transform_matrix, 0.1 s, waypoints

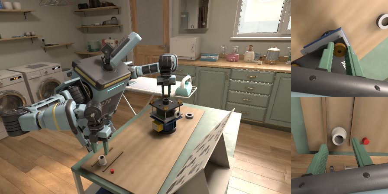R 391 -397 91, 0 0 -100, 96 28 0, 48. L 496 87 203, 0 1 -100, 88 47 1, 23. Base. Camera 931 -845 633, -49 78 -39, 86 52 -5
right matrix: -0.276 0.961 0.004 0.391 0.961 0.276 -0.005 -0.397 -0.006 0.002 -1.000 0.091; gripper: 0.048
left matrix: -0.469 0.883 0.003 0.496 0.883 0.469 0.011 0.087 0.008 0.008 -1.000 0.203; gripper: 0.023
base: 0.000 0.000 0.000

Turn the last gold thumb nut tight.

right matrix: -0.283 0.959 0.005 0.390 0.959 0.283 -0.004 -0.398 -0.006 0.003 -1.000 0.091
left matrix: -0.794 0.608 -0.002 0.495 0.608 0.794 0.010 0.084 0.008 0.007 -1.000 0.201; gripper: 0.034
